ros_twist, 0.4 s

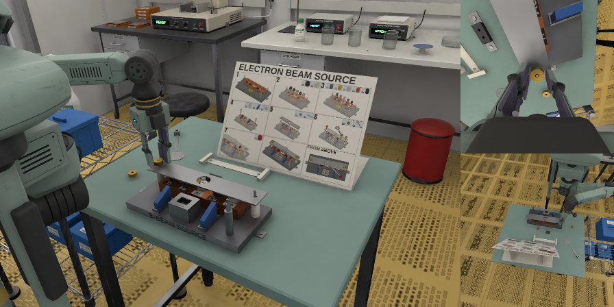R 531 11 100, 0 0 -100, -95 31 0, 31. Base. Camera -97 -651 595, 72 49 -49, 54 -84 -5

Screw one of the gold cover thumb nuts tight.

twist: {linear: {x: -0.001, y: 0.000, z: 0.000}, angular: {x: 0.00, y: 0.00, z: -0.04}}
gripper: {position: 0.020}
cmd_vel: {linear: {x: 0.000, y: 0.000}, angular: {z: 0.000}}
